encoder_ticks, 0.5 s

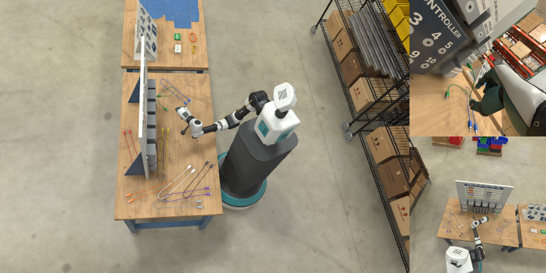R joints 13 10 92 -64 -84 60, 443 -458 166, -3 -64 -77, 33 -73 60, 16, tips 15 25 124, 15 69 125, 6 43 74, -10 40 66, -22 39 59. Torso joints 359. Base. Camera 972 517 1968, -30 -35 -88, -88 45 12
2197,2159,3098,1323,1094,2735,16,15,25,124,15,69,125,6,43,74,-10,40,66,-22,39,59,359,0,0,2048

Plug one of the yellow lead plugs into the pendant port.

2311,2114,2955,1413,1143,2428,17,15,25,124,15,69,125,6,44,73,-10,40,66,-21,39,59,359,0,0,2048
